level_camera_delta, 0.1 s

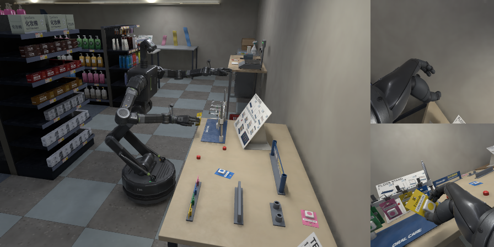R 86 703 1668, 87 35 34, 47 -41 -78, 35, tips 15 21 124, 24 70 126, 6 71 125, -10 42 56, -22 41 51. L 395 478 2300, 57 -5 -82, -82 0 -57, 53, tips 15 -12 124, 24 -81 125, 6 -81 125, -10 -40 66, -21 -39 59. Base. Camera 827, 0 40 92, 100 -1 0

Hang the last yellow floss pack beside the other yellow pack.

R520506523520524491485t501511498i499494499m500495498r500500500l500500500 L500500500500500500501t500500500i500501500m500500500r500500499l500500500 B500500500
